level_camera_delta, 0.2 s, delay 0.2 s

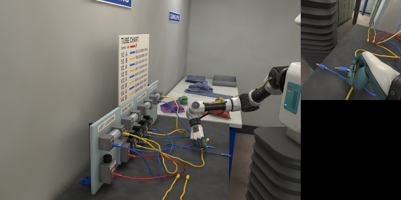R 329 638 1344, 42 90 -12, -27 0 -96, 0, tips 18 35 106, 20 51 108, 6 44 66, -10 41 59, -21 41 53. Base. Camera 1510, 1 26 96, 100 -3 0

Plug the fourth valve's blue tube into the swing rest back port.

R499497499500501500500t501512494i502488492m500501497r499502497l500500499 B500500500
